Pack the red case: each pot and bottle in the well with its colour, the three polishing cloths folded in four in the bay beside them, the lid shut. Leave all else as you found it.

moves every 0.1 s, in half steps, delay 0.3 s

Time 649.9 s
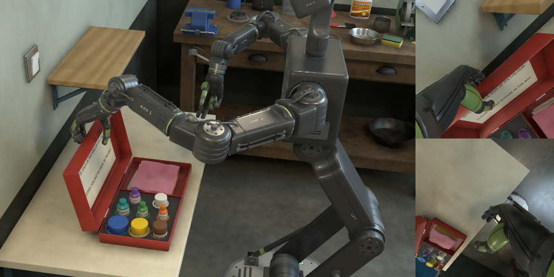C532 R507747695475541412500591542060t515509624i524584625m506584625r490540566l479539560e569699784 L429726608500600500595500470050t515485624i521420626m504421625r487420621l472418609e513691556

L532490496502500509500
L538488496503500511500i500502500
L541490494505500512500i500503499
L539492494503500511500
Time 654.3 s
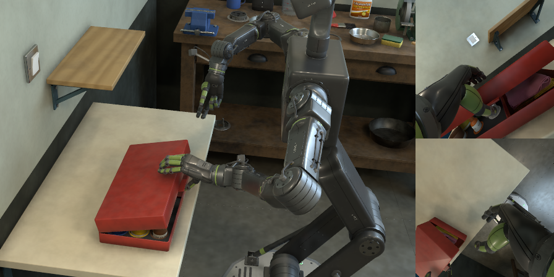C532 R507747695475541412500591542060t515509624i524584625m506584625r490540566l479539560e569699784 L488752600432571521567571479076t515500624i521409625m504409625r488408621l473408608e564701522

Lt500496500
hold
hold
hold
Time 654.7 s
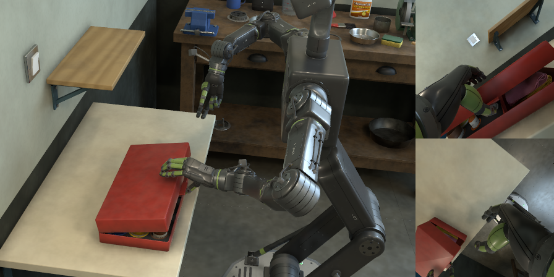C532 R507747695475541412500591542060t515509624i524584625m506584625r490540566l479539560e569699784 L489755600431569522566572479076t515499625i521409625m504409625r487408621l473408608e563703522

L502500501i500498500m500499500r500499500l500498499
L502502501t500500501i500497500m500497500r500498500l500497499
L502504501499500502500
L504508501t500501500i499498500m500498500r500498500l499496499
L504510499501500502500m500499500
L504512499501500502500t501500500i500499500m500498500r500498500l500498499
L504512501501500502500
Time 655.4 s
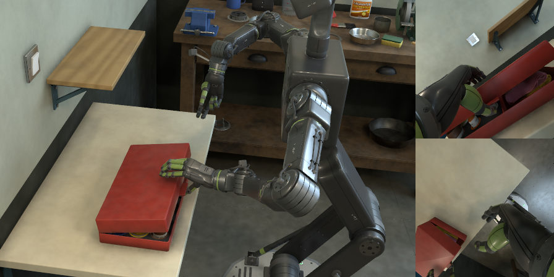C532 R507747695475541412500591542060t515509624i524584625m506584625r490540566l479539560e569699784 L490756600431569522565573479079t515501625i522406625m504406625r487406621l473406607e563703522

L504510501t500501500i500499500r500498500l500497499
L502510501499500502500
L502510501499500502500i500498500m500499500r500498500
L502510501501500502500
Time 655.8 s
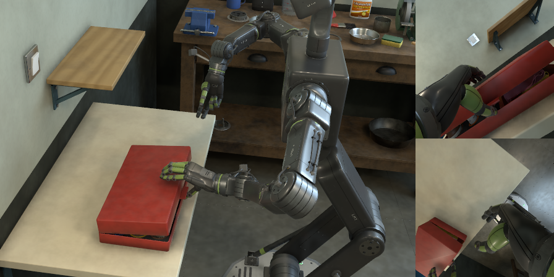C532 R507747695475541412500591542060t515509624i524584625m506584625r490540566l479539560e569699784 L490758600429567522564574480082t515502624i521405625m504405625r487405621l473405607e562705523

L500508500501500502500t499500501i500498500m500498500l500499499e491504504
L500508500i500499500
L500506500499500502500
L500506500499500502500t500495501
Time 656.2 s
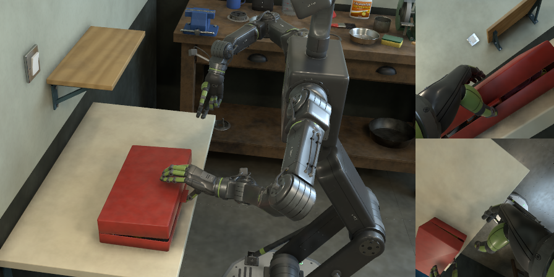C532 R507747695475541412500591542060t515509624i524584625m506584625r490540566l479539560e569699784 L490761600428566523563575480086t515504624i521403625m504404625r487403621l472403606e562707523

L500506500t500494501
L500504500t500494501
L499504502t499494501
L499504502
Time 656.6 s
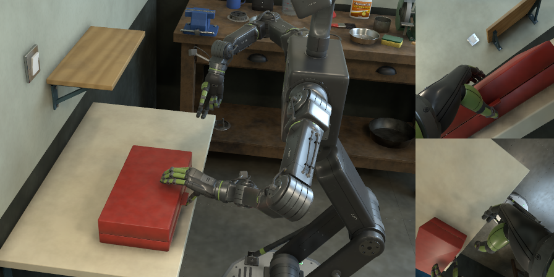C532 R507747695475541412500591542060t515509624i524584625m506584625r490540566l479539560e569699784 L490763600428565523562576480091t515508624i521402625m504402625r487402621l472402605e560708524

L500502500
hold
L500500500499500502500t500497500
hold
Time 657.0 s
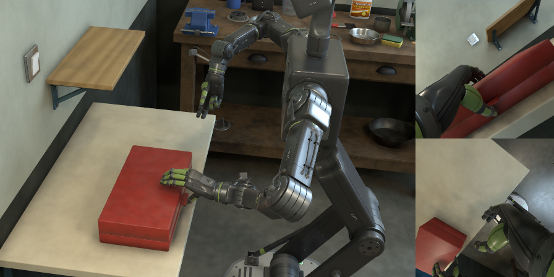C532 R507747695475541412500591542060t515509624i524584625m506584625r490540566l479539560e569699784 L490764600427565523562576480088t515504625i521402625m504402625r487402621l472402605e560709524

Lt500498500
Lt500499500
hold
Rt500498500i500502500m500502500 Lt500501500r500499500l500499500
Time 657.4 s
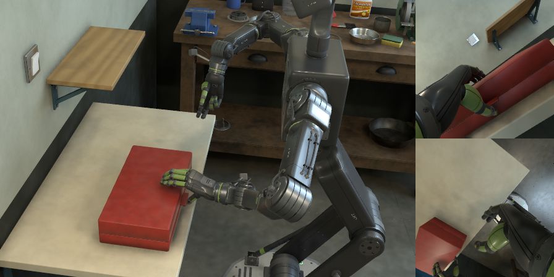C532 R507747695475541412500591542060t515509624i524584625m506584625r490540566l479539560e569699784 L490764600427564523561577480085t515502625i521402625m504402625r487402621l472402605e560709524

L502498499
Rt500497500i500503500m500503500 L504498499t500501500i500499500m500499500
L509498498t500501500
Rt500497500i499504500m500503500 L513498499t500502500m500499500r500499500
L517498498
Rt500497500i500503500m500503500 L519498499t500502500i500499500m500499500r500498500l500499500
L519498499
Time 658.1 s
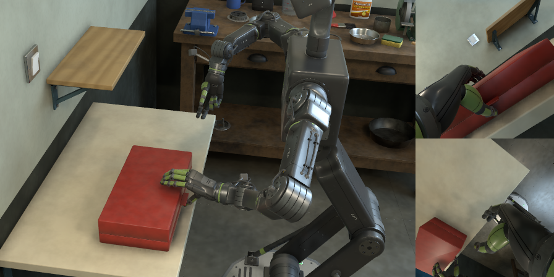C532 R507747695475541412500591542064t515507624i524586625m506587625r490540566l479539560e569699784 L490764600427564523561577480087t515504624i521401625m504402625r487401621l472401605e560709524

Rt500496500i500503500m500503500 L518496496t500502500i500498500m500497500r500498500l500498499
L516492494501500498500m500498500l500498499
Rt500497500i500503500m500503500 L515488492t500502500i500498500m500497500r500498500l500497498
L511484489501500498500
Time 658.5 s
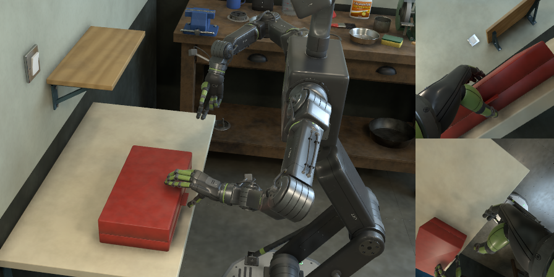C532 R507747695475541412500591542071t515504624i524590625m506590625r490540566l479539560e569699784 L494764600427564523561577480091t515507624i521400625m504401625r487399622l472401605e562708524

Rt500497500i500503500m500504500 L510482486499500498500t500502499i500498500m500497500r501497500l500498499
L510478484499498496500
Rt501497500i500503500m500503500 L509476482499498496500r500498500l499496498
L510476480t500501500
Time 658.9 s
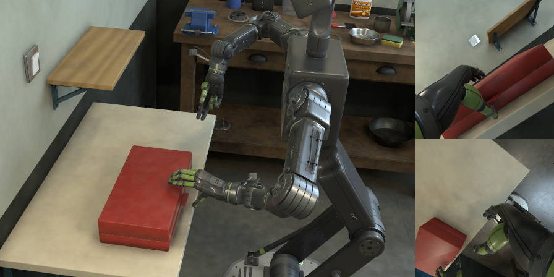C532 R507747695475541412500591542078t515500624i524593625m507593625r490540566l479539560e569699784 L497763598428565523562576481096t515509624i521397625m504398625r487398622l473400604e564705522

Rt500497500i500503500m500503500 L511476476499498496500t500501500i500498499
L510474472497498495500
Rt500497500i500503500m500503500 L511472468498498493500m500499500
L512470464498498493500
